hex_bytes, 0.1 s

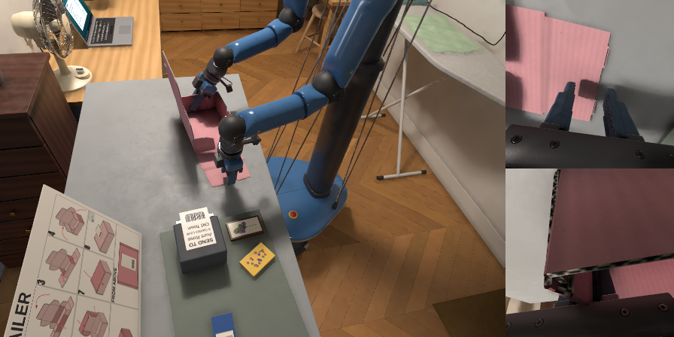R -181 800 993, -53 82 -22, 38 0 -92, 13. L -25 801 651, -4 99 10, 38 11 -92, 40. Base. Camera 833, 5 76 65, 100 -7 0

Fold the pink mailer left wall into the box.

800800800800800800F468097E986580080080093D800800800
